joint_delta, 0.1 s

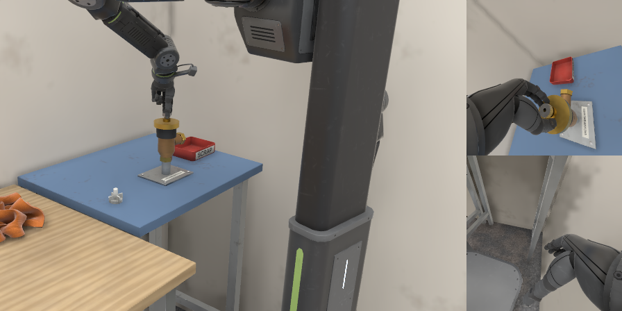R joints -19 10 -4 29 -31 29 59, 106 -242 635, -7 36 -93, 98 -15 -13, 81, tips 13 -10 103, 18 89 104, 3 90 105, -11 90 102, -24 88 86. L joints 90 35 -128 115 35 -42 74, 430 80 1014, -9 8 -99, -80 59 12, 29, tips 13 -19 104, 20 -60 105, 5 -60 105, -8 -34 53, -18 -33 49. Torso joints 932. Base. Camera -701 929 1402, 67 -66 -34, -69 -72 6

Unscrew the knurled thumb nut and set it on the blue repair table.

R502500500495500502499500 L557489432443690720117499t500500500i500500500m500500500r500500501l501500501 B500500500
